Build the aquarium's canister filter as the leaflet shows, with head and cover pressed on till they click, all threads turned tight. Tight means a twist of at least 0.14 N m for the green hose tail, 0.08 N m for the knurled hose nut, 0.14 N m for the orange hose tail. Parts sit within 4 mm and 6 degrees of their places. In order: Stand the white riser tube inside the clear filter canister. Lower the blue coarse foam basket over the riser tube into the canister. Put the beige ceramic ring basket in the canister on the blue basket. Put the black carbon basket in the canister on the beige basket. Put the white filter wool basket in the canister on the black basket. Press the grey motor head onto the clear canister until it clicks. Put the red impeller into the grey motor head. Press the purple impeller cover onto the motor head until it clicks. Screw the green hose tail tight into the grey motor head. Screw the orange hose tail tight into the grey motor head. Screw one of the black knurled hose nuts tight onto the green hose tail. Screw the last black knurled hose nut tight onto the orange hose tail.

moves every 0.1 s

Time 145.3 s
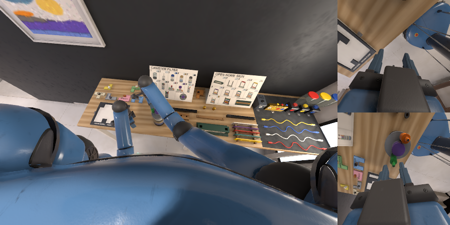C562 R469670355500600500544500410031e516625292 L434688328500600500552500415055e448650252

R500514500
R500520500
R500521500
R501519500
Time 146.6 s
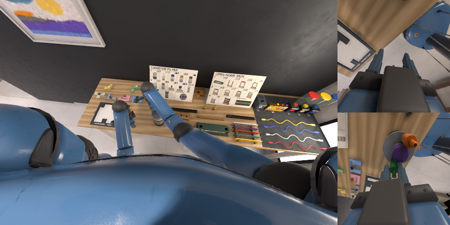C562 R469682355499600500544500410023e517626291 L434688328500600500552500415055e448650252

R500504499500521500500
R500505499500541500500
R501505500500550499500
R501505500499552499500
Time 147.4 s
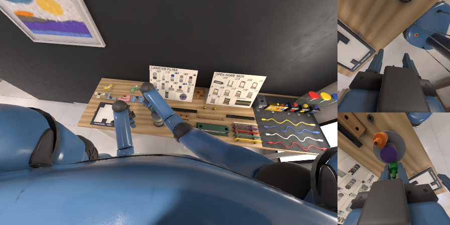C562 R469683355500600500438500421023e517626291 L434688328500600500552500415055e448650252

hold
R500504499
hold
R500502499
R501500500499501500510
R501500500499501500508
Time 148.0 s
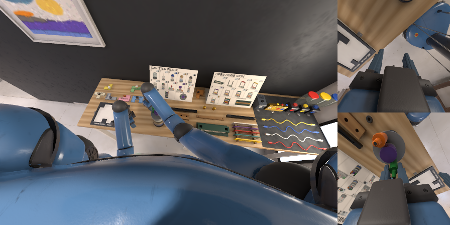C562 R469683355500600500437500422023e518626291 L434688328500600500552500415055e448650252

hold
hold
R500497500
R500488500
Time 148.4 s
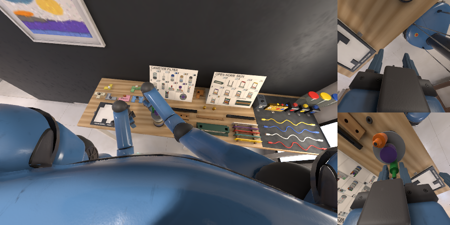C562 R469683355500600500436500423031e518626291 L434688328500600500552500415055e448650252

R500477500500499500506
R502469500500495500500
R506465502500489500500
R520473506500479500500
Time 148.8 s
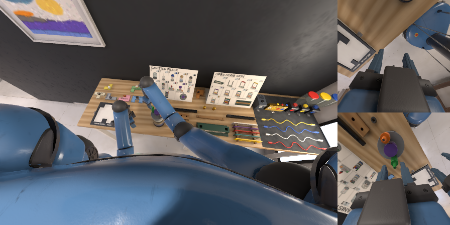C562 R470670355499600500443500418037e518625292 L434688328500600500552500415055e449650252

R535486509500469500500
R547505508500461499500
R552521506500456499500
R550535501500454500500
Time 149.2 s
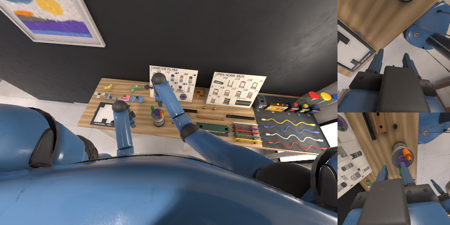C562 R486669359500600500486500401037e527631291 L434688328500600500552500415055e449650252

R544542496500453500500
R537548492500453499500
R530552490500453500500
R523555488500453500500
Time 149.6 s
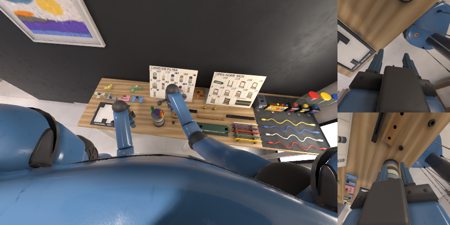C562 R506692356500600499561500421037e537638283 L434688328500600500552500415055e448650252

R517557487501453500500
R510557486501454500500
R504554486500457500500
R498542488500467500500
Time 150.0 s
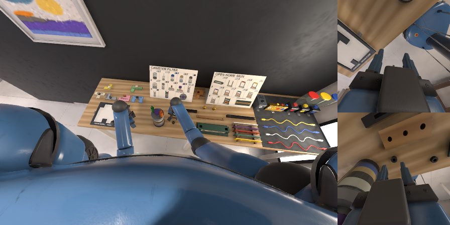C562 R511714351500600500596500470037e540641278 L434688328500600500552500415055e448650252

R495528492501478500500
R496513496501489500500
R499503499
hold
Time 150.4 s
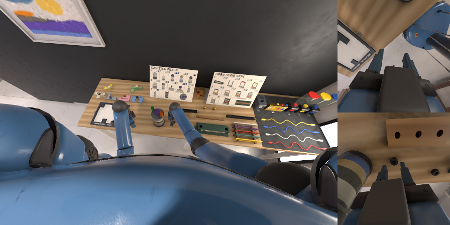C562 R510724348500600500600500498037e540641278 L434688328500600500552500415055e449650252

hold
hold
R500511500
R500521500
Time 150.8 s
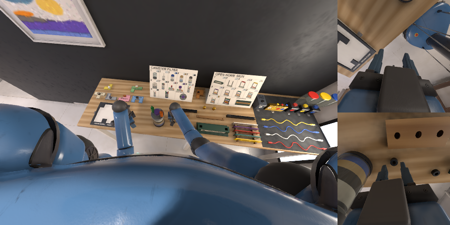C562 R510726348500600500600500498037e539641279 L434688328500600500552500415055e448650252

R501523500
R501520501
R500512500
hold
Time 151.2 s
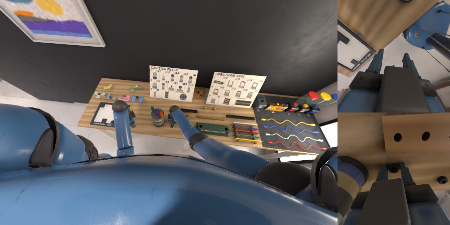C562 R510734348500600500600500498037e537638283 L434688328500600500552500415055e448650252

hold
R500500500500500500483
R500500500
hold
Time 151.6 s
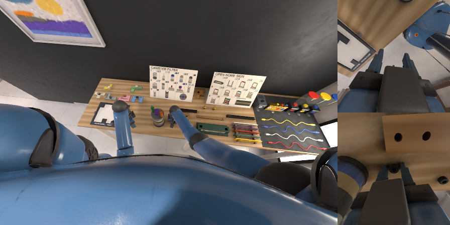C562 R510734348500600500600500498032e537638283 L434688328500600500552500415055e448650252

hold
hold
hold
R503490500500491500496
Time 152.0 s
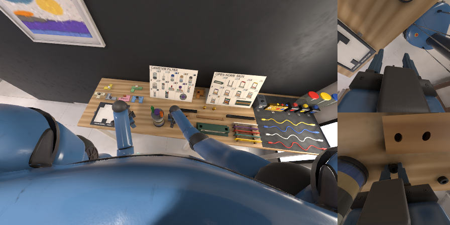C562 R510734348500600500600500500024e537638283 L434688328500600500552500415055e448650252

R505479501500480500500
R509470503500468500500
R512463505500458500500
R511459506500453500500
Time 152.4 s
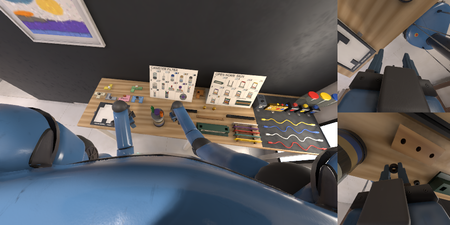C562 R514720350499600500586500551024e541642278 L434688328500600500552500415055e448650252

R508458506500452499500
R503457507500451499500
R498458508499451499500
R492458508499452500500
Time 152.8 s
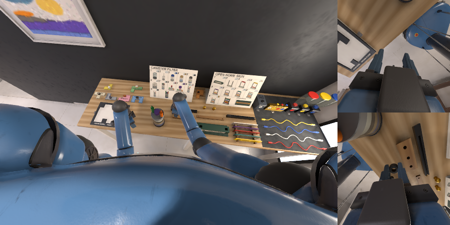C562 R515701353500600500530500595024e542642278 L434688328500600500552500415055e448650252

R487459508500452500500
R482462507500451500500
R477465507500451500500
R472468505500452500500
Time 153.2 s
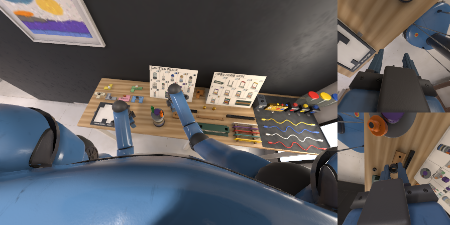C562 R506685356500600500458500591024e538638283 L434688328500600500552500415055e448650252

R468471504500452500500
R464476503500452500500
R462480501500452500500
R461483499500452500500
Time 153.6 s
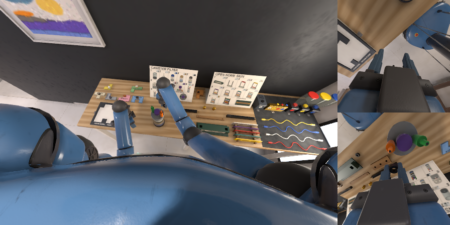C562 R490675357500600500408500539024e529633288 L434688328500600500552500415055e448650252

R460486498500452501500
R461490497500455501500
R464494496500459500500
R471496496500467500500
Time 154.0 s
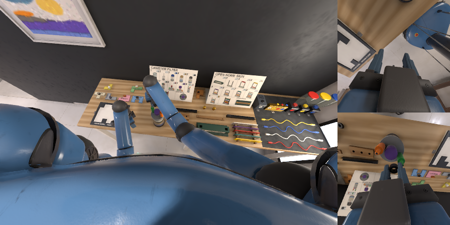C562 R473671356501600500403500475024e520627292 L434688328500600500552500415055e448650252

R478498496500475501500
R488499498500486501500
hold
hold
